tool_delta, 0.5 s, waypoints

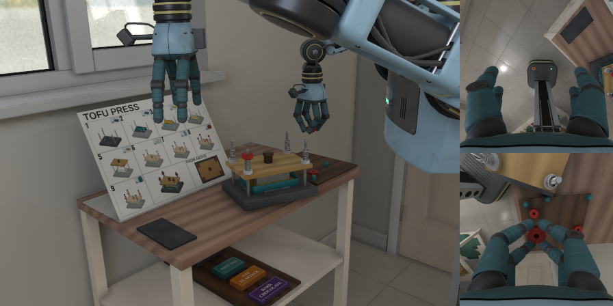R 230 326 1236, 0 100 0, -64 0 77, 4, tips 19 -10 131, 19 10 131, -19 10 131, -19 -9 131. L -89 142 705, 0 100 0, 10 0 99, 112, tips 19 66 131, 19 -66 131, -19 -66 131, -19 66 131. Base. Camera 489, -1 31 95, 100 3 0

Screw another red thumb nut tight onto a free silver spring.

R571502462500501467496t500504499i500494498m500494498r500504498 L500499500500500500500 B500500500
